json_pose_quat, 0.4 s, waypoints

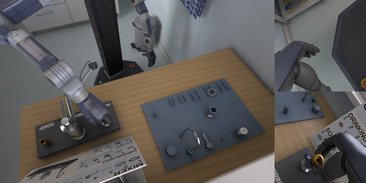R 543 -344 912, 0 0 -100, 95 30 0, 23, tips 15 28 124, 24 66 125, 6 66 125, -10 41 58, -21 40 53. L 82 239 435, -49 0 -87, -87 0 49, 96, tips 15 12 123, 21 -106 124, 4 -106 125, -13 -107 122, -28 -104 102. Base. Camera 812 -362 1505, -41 28 -86, 57 82 0
{"right": {"position": [0.543, -0.344, 0.912], "rotation": [0.002, -0.590, -0.807, 0.002], "gripper": 0.023, "thumb": [0.015, 0.028, 0.124], "index": [0.024, 0.066, 0.125], "middle": [0.006, 0.066, 0.125], "ring": [-0.010, 0.041, 0.058], "little": [-0.021, 0.040, 0.053]}, "left": {"position": [0.082, 0.239, 0.435], "rotation": [0.178, 0.684, -0.684, -0.179], "gripper": 0.096, "thumb": [0.015, 0.012, 0.123], "index": [0.021, -0.106, 0.124], "middle": [0.004, -0.106, 0.125], "ring": [-0.013, -0.107, 0.122], "little": [-0.028, -0.104, 0.102]}, "base": [0.000, 0.000, 0.000]}

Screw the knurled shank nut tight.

{"right": {"position": [0.544, -0.344, 0.912], "rotation": [-0.001, -0.808, -0.589, 0.001], "gripper": 0.007, "thumb": [0.017, 0.035, 0.123], "index": [0.023, 0.061, 0.124], "middle": [0.006, 0.063, 0.124], "ring": [-0.010, 0.042, 0.059], "little": [-0.021, 0.041, 0.055]}, "left": {"position": [0.082, 0.239, 0.436]}}
